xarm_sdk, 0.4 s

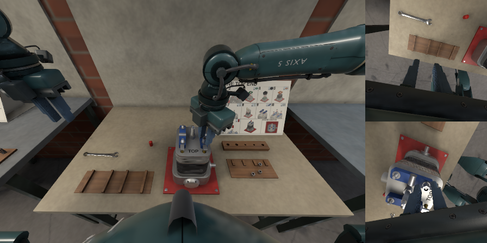R 361 -70 247, 1 0 -100, -84 -54 -1, 21. L 374 331 317, -1 0 -100, 0 -100 0, 29. Base. Head 0 41. Camera 113 0 528, 75 0 -66, 0 -100 0
right.set_servo_cartesian([360.5, -69.8, 246.8, -179.5, -0.2, -57.2])
right.set_gripper_position(164)
left.set_servo_cartesian([374.4, 331.4, 316.7, 179.8, 0.5, 0.2])
left.set_gripper_position(222)
base.move(0.0, 0.0, 0.0)
head.move(-0.1, 41.2)

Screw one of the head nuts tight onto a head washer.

right.set_servo_cartesian([360.6, -69.6, 246.9, -179.8, -0.5, -2.8])
left.set_servo_cartesian([374.3, 331.3, 316.4, 179.8, 0.5, 0.2])
